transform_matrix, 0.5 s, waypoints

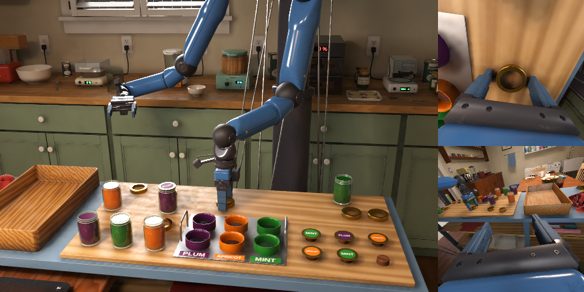R 470 -407 182, 57 81 -17, 82 -58 0, 86. L 472 233 30, 0 0 -100, -80 -59 0, 78. Base. Camera 1359 1242 731, -61 -71 -36, -76 66 -2
right matrix: 0.103 0.818 0.566 0.470 0.141 -0.576 0.805 -0.407 0.985 -0.003 -0.175 0.182; gripper: 0.086
left matrix: 0.594 -0.804 0.002 0.472 -0.804 -0.594 -0.002 0.233 0.002 -0.001 -1.000 0.030; gripper: 0.078
base: 0.000 0.000 0.000

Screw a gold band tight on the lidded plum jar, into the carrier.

right matrix: 0.102 0.818 0.567 0.470 0.141 -0.576 0.805 -0.407 0.985 -0.002 -0.175 0.182
left matrix: 0.594 -0.804 0.002 0.471 -0.804 -0.594 -0.002 0.233 0.003 -0.001 -1.000 0.029; gripper: 0.041
